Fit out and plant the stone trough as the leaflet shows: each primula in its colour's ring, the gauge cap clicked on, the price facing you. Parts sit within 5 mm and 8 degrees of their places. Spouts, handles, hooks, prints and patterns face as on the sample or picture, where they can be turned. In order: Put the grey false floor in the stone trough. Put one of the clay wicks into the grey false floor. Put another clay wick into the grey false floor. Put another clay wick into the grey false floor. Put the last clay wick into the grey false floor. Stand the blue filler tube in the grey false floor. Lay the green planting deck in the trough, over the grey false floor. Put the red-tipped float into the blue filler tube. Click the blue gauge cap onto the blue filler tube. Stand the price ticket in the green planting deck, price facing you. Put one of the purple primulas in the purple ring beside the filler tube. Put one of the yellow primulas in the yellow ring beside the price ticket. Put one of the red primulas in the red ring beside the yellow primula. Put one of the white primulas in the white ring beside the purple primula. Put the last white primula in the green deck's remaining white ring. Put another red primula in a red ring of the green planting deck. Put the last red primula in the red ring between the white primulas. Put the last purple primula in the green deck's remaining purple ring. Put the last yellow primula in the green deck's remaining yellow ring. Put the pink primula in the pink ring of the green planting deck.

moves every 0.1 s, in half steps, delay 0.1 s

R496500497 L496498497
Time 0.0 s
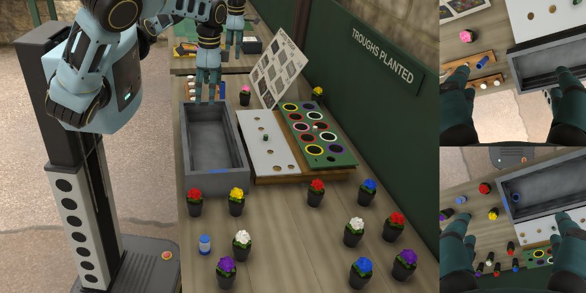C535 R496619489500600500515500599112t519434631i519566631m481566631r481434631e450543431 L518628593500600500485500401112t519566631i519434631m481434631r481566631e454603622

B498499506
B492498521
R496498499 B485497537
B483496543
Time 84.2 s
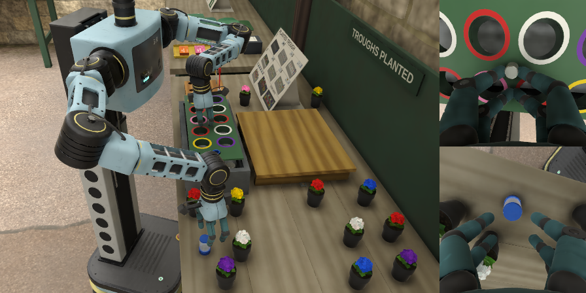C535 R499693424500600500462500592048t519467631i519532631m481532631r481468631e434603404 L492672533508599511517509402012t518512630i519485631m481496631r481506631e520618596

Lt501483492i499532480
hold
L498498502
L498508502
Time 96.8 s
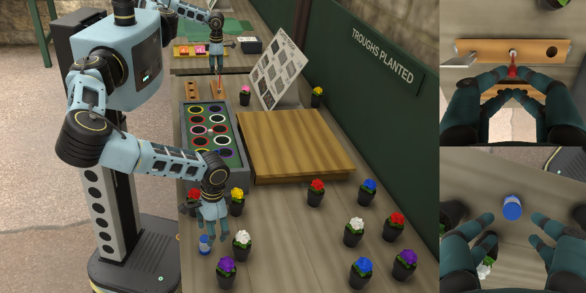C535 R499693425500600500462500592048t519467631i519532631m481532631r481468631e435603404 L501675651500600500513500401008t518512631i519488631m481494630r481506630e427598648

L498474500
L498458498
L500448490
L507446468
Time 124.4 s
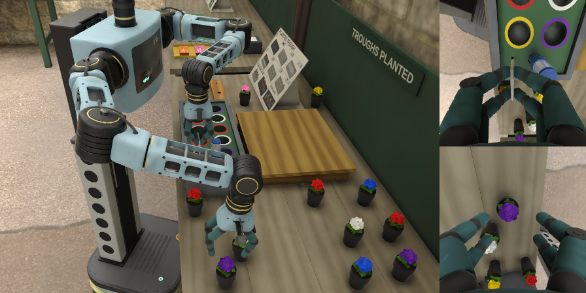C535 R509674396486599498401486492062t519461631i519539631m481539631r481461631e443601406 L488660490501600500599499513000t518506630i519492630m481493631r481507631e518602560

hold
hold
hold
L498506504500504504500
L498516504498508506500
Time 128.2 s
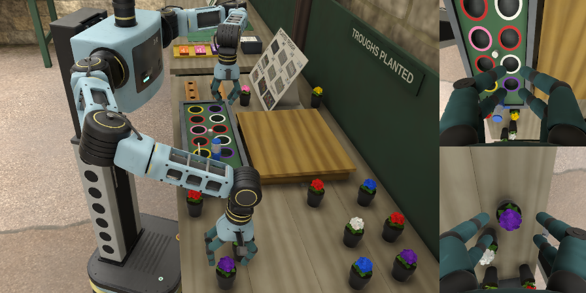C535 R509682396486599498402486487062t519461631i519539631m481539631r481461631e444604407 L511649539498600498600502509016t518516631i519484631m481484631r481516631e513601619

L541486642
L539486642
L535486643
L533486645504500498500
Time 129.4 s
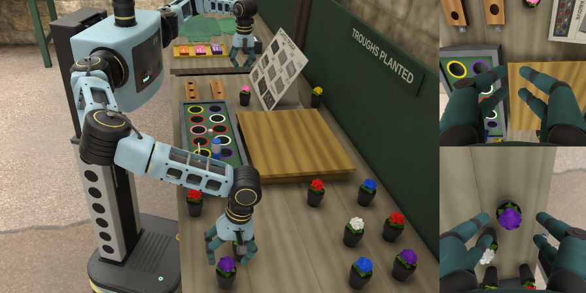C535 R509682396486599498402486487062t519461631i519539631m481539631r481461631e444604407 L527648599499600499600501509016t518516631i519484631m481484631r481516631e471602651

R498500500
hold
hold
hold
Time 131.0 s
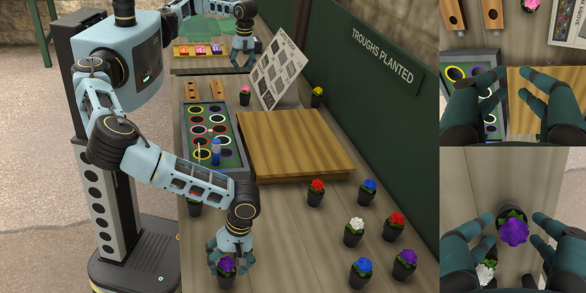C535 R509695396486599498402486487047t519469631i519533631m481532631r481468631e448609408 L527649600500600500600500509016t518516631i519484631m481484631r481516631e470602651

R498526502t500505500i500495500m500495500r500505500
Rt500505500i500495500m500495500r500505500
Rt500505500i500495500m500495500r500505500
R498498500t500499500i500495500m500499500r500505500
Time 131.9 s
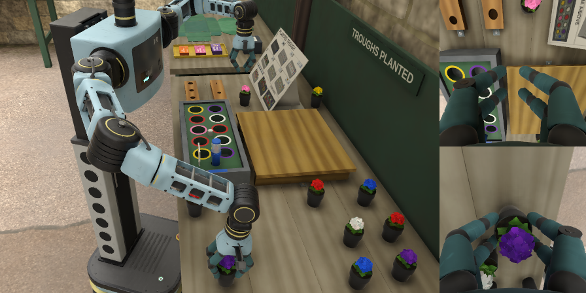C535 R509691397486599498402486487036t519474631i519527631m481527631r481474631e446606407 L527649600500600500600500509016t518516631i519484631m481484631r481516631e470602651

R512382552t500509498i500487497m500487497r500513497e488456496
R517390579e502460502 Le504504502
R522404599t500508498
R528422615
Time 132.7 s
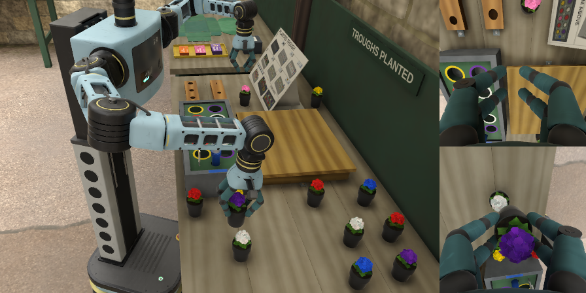C535 R517663425487599498402486487035t519475631i519526631m481526631r481475631e451596410 L527649600500600500600500509016t518516631i519484631m481484631r481516631e470603651

R515458637e553474534
R509460638e553472538
R503458638
R497458638
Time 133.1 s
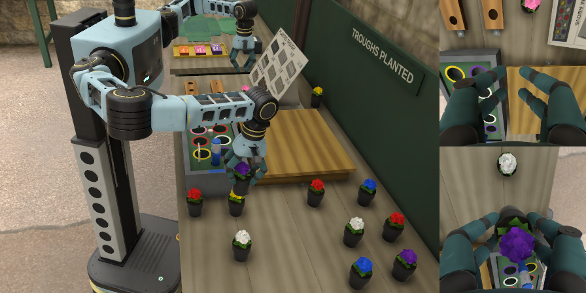C535 R520657447486599497402486487035t519475631i519526631m481526631r481475631e460592416 L527649600500600500600500509016t518516631i519484631m481484631r481516631e470603651

R491458638
R485458638
R479458637
R473462635
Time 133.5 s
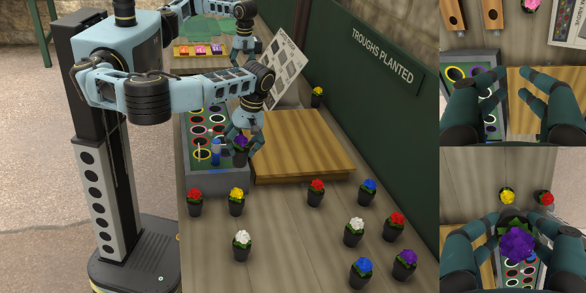C535 R519650470486599497402486487035t519475631i519526631m481526631r481475631e468588424 L527649600500600500600500509016t518516631i519484631m481484631r481516631e470603651

R469468635
R465488635e546480566
R465514629
R470552611
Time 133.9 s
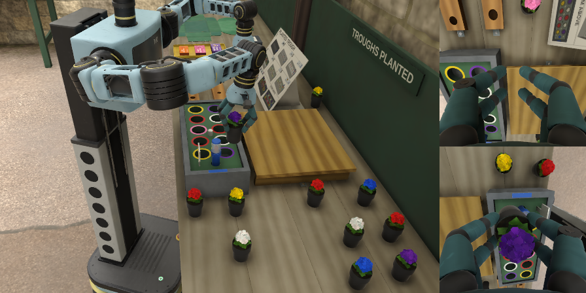C535 R514646492486599497402486487035t519475631i519526631m481526631r481475631e475585434 L527649601500600500600500509016t518516631i519484631m481484631r481516631e470603651

R475586589 L498498498
R482608559
R487614538
R491600518
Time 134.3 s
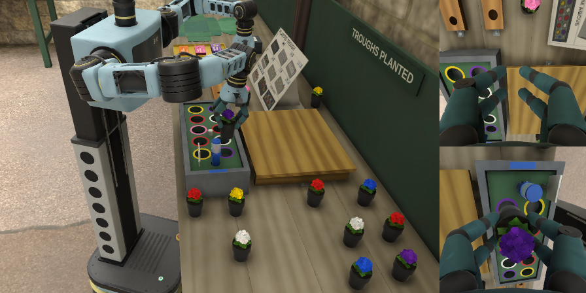C535 R511659506486599497402486487035t519475631i519526631m481526631r481474631e482591442 L527649601500600500600500509016t518516631i519484631m481484631r481516631e470603651

R496576508
R496544502
hold
hold
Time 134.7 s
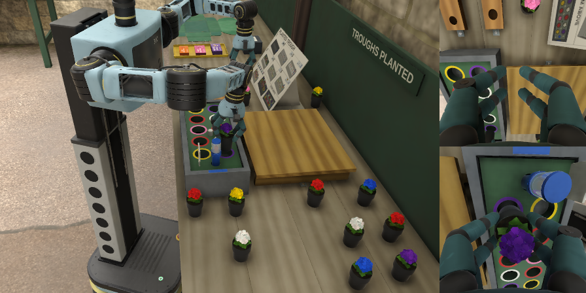C535 R510671508486599498402486487035t519475631i519526631m481526631r481474631e483595444 L527649600500600500600500509016t518516631i519484631m481484631r481516631e470603651

R498502498
hold
hold
hold
hold
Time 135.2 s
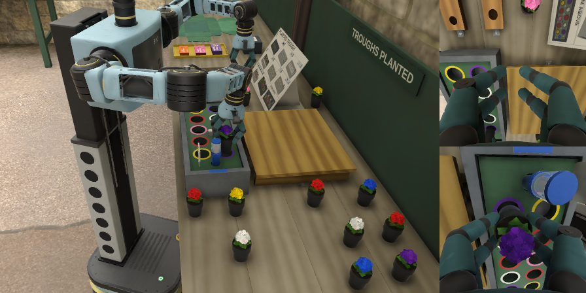C535 R510671508486599498402486487035t519475631i519526631m481526631r481474631e483595444 L527649601500600500600500509016t518516631i519484631m481484631r481516631e470603651

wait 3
R498508496
R498520496
R498534496
R496546498
R496548498
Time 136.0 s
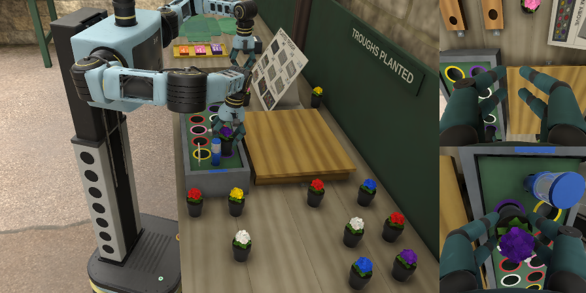C535 R510675507486599498402486487035t519475631i519526631m481526631r481474631e483598444 L527649601500600500600500509016t518516631i519484631m481484631r481516631e470603651

R496542498
R498528498
Rt499508498i501487497m501487497r501513496
hold
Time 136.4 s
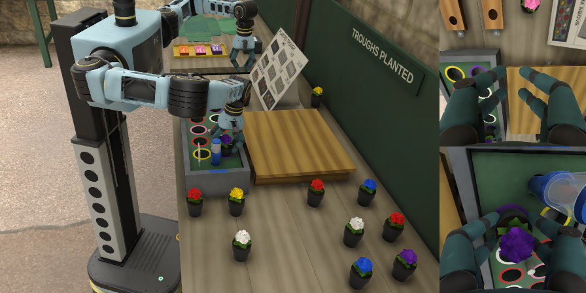C535 R510681507486599498402486487035t519475631i519526631m481526631r481474631e484601445 L527649601500600500600500509016t518516631i519484631m481484631r481516631e470603651

hold
Rt500506498i501489497m501489497r501511497
Rt500505499i501491498m501491498r501508498
Ri501491498m501491498r501508498
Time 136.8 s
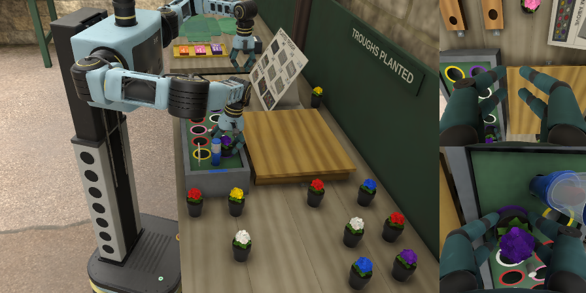C535 R510682507486599498402486487035t519475631i519526631m481526631r481475631e484601445 L527649601500600500600500509016t518516631i519484631m481484631r481516631e470603651

Rt500504499i501494498m501493498r501507498
Rt500502500i500498500m500498500r500502500
Rt500499500i500501500m500501500r500499500
Rt500497500i500503500m500503500r500497500
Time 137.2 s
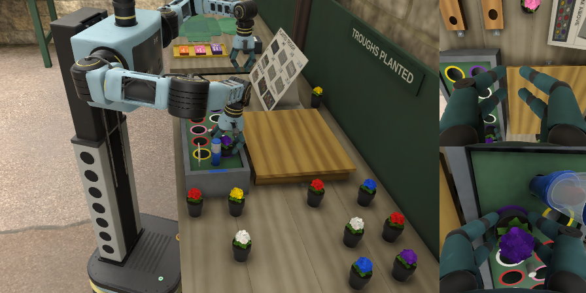C535 R510682507486599498402486487037t519474631i519527631m481527631r481474631e484601445 L527649601500600500600500509016t518516631i519484631m481484631r481516631e470603651

Rt500495500i500505500m500505500r500495500
Rt500487500i500513500m500513500r500487500
Rt500489500i500511500m500511500r500489500
Rt500493500i500507500m500507500
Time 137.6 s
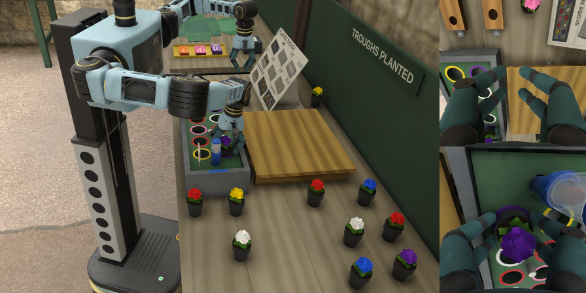C535 R510682507486599498402486487054t519465631i519535631m481535631r481466631e484601445 L527649601500600500600500509016t518516631i519484631m481484631r481516631e470603651

Ri500502500m500502500r500497500
hold
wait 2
R496496500
R496486500
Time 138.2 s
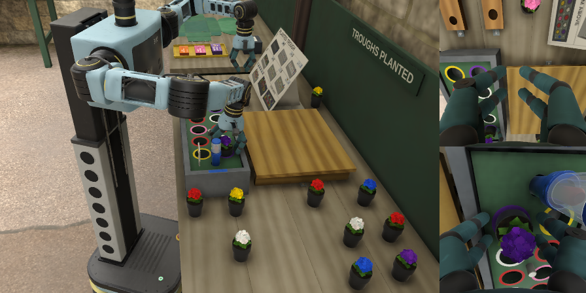C535 R510682507486599498402486487062t519461631i519539631m481539631r481461631e484601445 L527649601500600500600500509016t518516631i519484631m481484631r481516631e470603651

R498474498
R498448498
R498422498
R500396494
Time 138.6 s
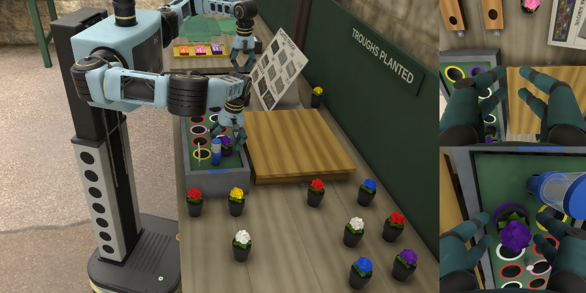C535 R510675507486599498402486487062t519461631i519539631m481539631r481461631e483597443 L527649600500600500600500509016t518516631i519484631m481484631r481516631e470603651

R507384484500500498500
R524398455500500492500
R539424419503500486500
R542456388503500480500e447472426
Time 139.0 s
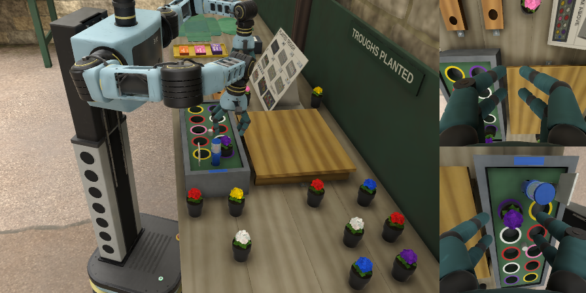C535 R513660504489599498401489487062t519461631i519539631m481539631r481461631e481591441 L527649601500600500600500509016t518516631i519484631m481484631r481516631e470603651

R533478367503500478500e433488411
R513502360503500478500e420502403
R495522362503500478500e412514405
R489556375501500480500
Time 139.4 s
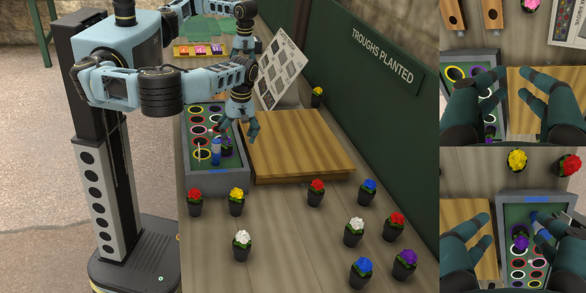C535 R518657480502600501401502487062t519461631i519539631m481539631r481461631e467589423 L527649600500600500600500509016t518516631i519484631m481484631r481516631e470603651

R490586394501500482500
R495606414501500486500
R499610430500500488500
R500594446
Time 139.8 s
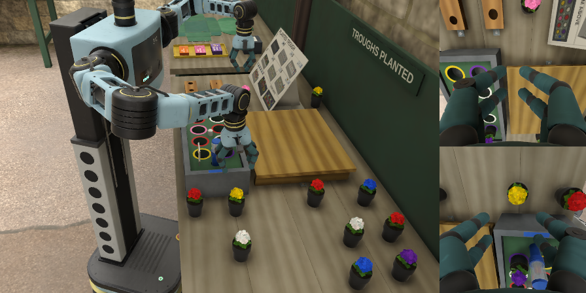C535 R518672465511599502401511487062t519461631i519539631m481539631r481461631e457596414 L527649600500600500600500509016t518516631i519484631m481484631r481516631e470602651

R499570462500500494500
R499542478
R498520490500500496500
hold
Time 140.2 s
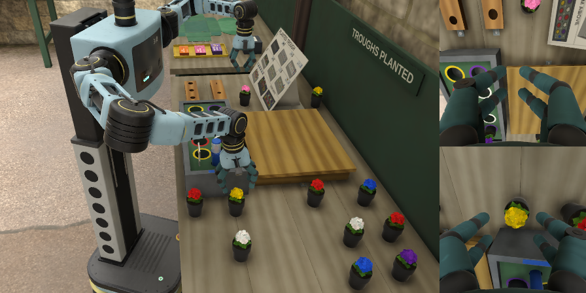C535 R518681460513599502402513487062t519461631i519539631m481539631r481461631e456600412 L527649600500600500600500509016t518516631i519484631m481484631r481516631e470602651

hold
hold
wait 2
R498528500t500505500i500495500m500495500r500505500
R498556502
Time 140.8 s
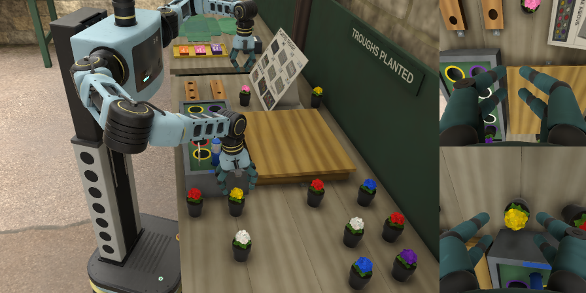C535 R518682460514599502402514487060t519462631i519539631m481539631r481461631e456601412 L527649600500600500600500509016t518516631i519484631m481484631r481516631e470602651

R498578502t500505500i500495500m500495500e522528513
R498580500t500505500i500495500m500495500r500505500e525528517
R496566500t500505500i500495500m500495500r500505500e516524511
R496546498t500505500i500495500m500495500r500505500
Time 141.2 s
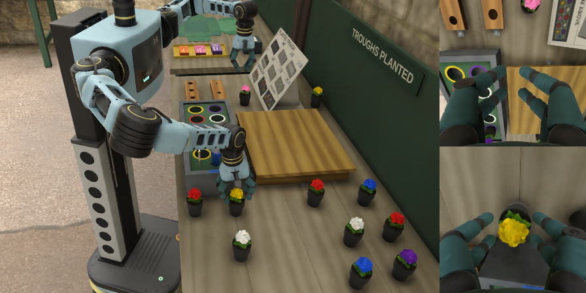C535 R518695460514599502402514487047t519469631i519532631m481533631r481467631e459605414 L527649600500600500600500509016t518516631i519484631m481484631r481516631e470603651

R496526498t500505500i500495500m500495500r500505500
Rt500505500i500495500m500495500r500505500
Rt500505500i500494500m500494500r500506500
R498498500t499500500i500494500m500499500r500506500
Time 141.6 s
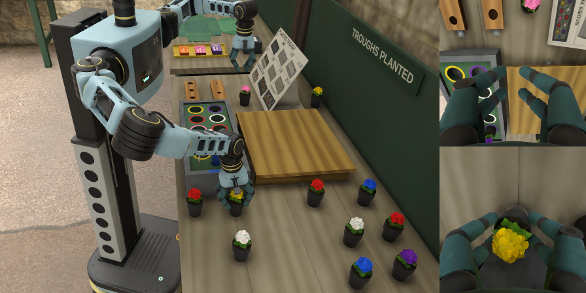C535 R518698460514599502402514487038t519474631i519528632m481528632r481472632e459607415 L527649600500600500600500509016t518516631i519484631m481484631r481516631e470603651

R498482500t500502499i500496499m500496499r500504499
R498462500t500506499i500492498m500491498r500508498
R498428500t500510498i500487496m500486496r500513496
R496400502t500509498i500486496m500485496r500514496
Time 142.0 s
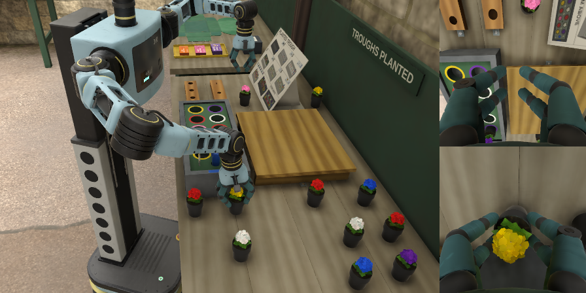C535 R518693460514599502402514487035t519475631i519526631m481527631r481474631e458605414 L527649600500600500600500509016t518516631i519484631m481484631r481516631e470603651

R496378508
R493366514e482444493
R491360524
R487362538
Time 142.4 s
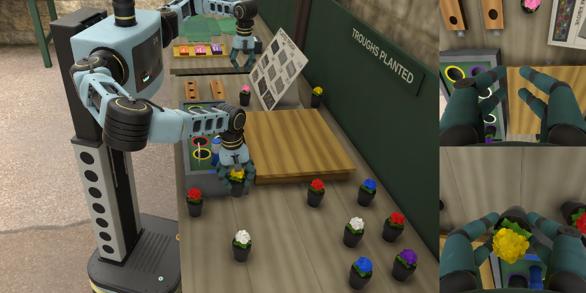C535 R518672462515599502402515487035t519475631i519526631m481527631r481474631e454596412 L527649600500600500600500509016t518516631i519484631m481484631r481516631e470603651

R478374559
R471388581
R462404599
R452418608e538448541
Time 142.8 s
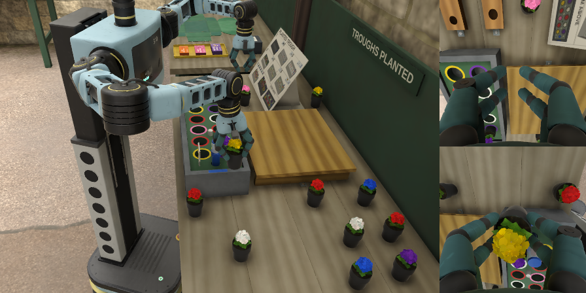C535 R514654473515599502402515488035t519475631i519526631m481527631r481474631e456589415 L527649600500600500600500509016t518516631i519484631m481484631r481516631e470602651

R442426610
R430428607500500502500
R418432603
R412444595
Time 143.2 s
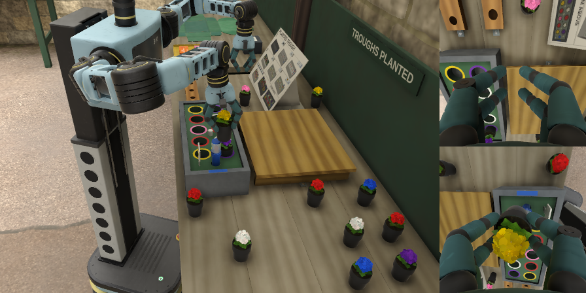C535 R504642491514599502402514488035t519475631i519526631m481527631r481474631e462580422 L527649601500600500600500509016t518516631i519484631m481484631r481516631e470603651

R415492581
R425546567
R444594548e543516538
R463622529e545534532
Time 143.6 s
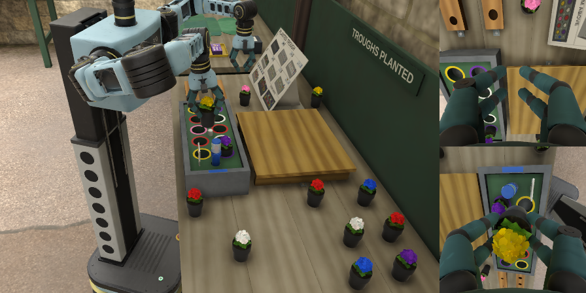C535 R493645503514599501402514488035t519475631i519526631m481527631r481474631e468578429 L527649601500600500600500509016t518516631i519484631m481484631r481516631e471603651

R477630515e543546528
R486624507e539552524
R490602504e529544517
R494576502
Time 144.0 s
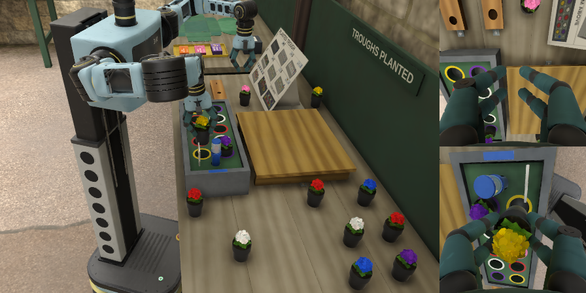C535 R490665505513599501402513488035t519475631i519526631m481527631r481474631e474585433 L527649600500600500600500509016t518516631i519484631m481484631r481516631e471603651

R496544500
R496522498
hold
hold
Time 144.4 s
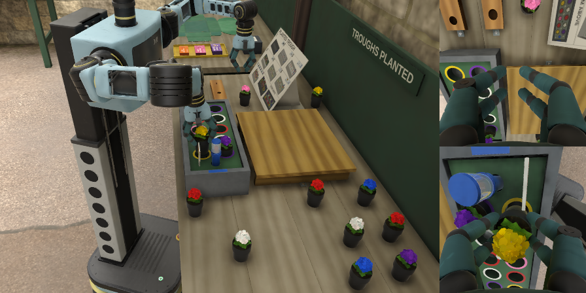C535 R490671505514599502402514488035t519475631i519526631m481527631r481474631e476588433 L527649601500600500600500509016t518516631i519484631m481484631r481516631e470603651

hold
hold
R498508500500500502500
R500518498498500506500
R500534498
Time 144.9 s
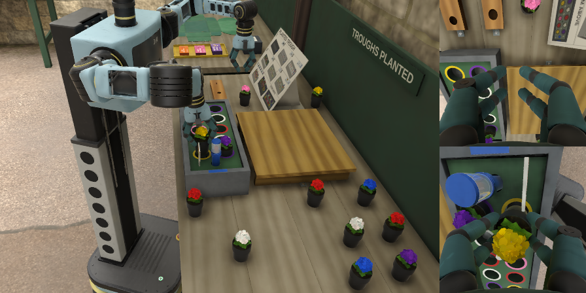C535 R490672505512599502402513487035t519475631i519526631m481527631r481474631e476588434 L527649601500600500600500509016t518516631i519484631m481484631r481516631e470603651

R500546498
R498548498
R496542498
R496528498
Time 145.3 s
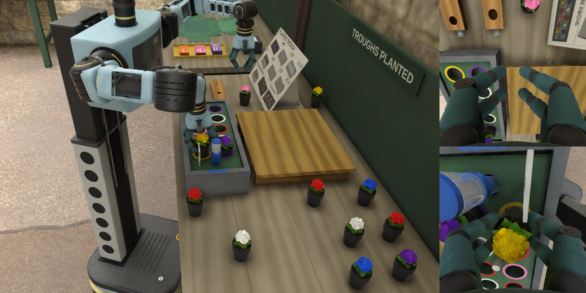C535 R490680505511599501401511487035t519475631i519526631m481527631r481474631e478592435 L527649601500600500600500509016t518516631i519484631m481484631r481516631e471603651

hold
hold
hold
hold
